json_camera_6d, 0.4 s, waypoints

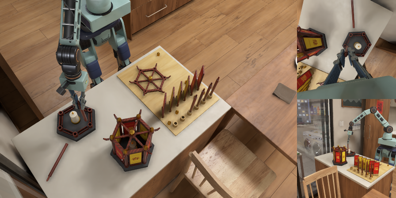R -302 25 1099, -7 65 75, -99 -16 5, 13. Base. Camera 1190, 4 -52 -85
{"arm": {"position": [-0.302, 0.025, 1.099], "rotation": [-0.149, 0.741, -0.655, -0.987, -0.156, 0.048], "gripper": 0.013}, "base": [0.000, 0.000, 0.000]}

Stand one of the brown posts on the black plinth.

{"arm": {"position": [-0.415, 0.043, 1.084], "rotation": [-0.209, 0.727, -0.653, -0.974, -0.214, 0.074], "gripper": 0.008}, "base": [0.000, 0.000, 0.000]}
